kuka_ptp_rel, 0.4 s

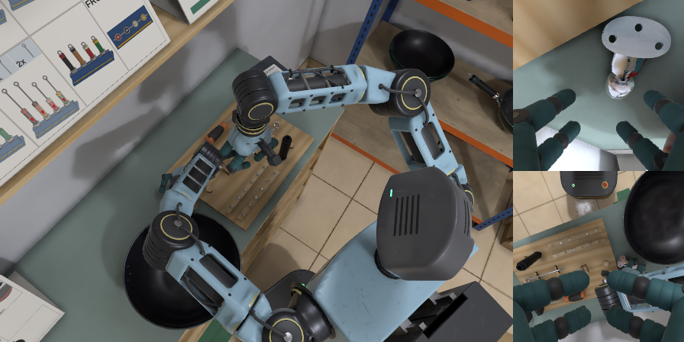R joints 129 -1 -96 70 129 -97 -19, 404 73 370, 0 0 -100, 0 100 0, 13, tips 19 -15 109, 19 15 109, -19 15 109, -19 -15 109. L joints 95 20 -121 78 -105 84 -129, 561 217 50, 18 52 -84, -97 21 -8, 64, tips 18 51 130, 19 -29 131, -19 -27 131, -19 27 131. Torso joints 726. Base. Camera 105 348 1090, 32 -34 -88, -60 -80 9

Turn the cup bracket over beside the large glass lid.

L: PTP_REL {A1 -0.89, A2 -2.64, A3 -2.74, A4 -0.34, A5 -3.10, A6 0.78, A7 -1.56}
L: GRIP(64.3)
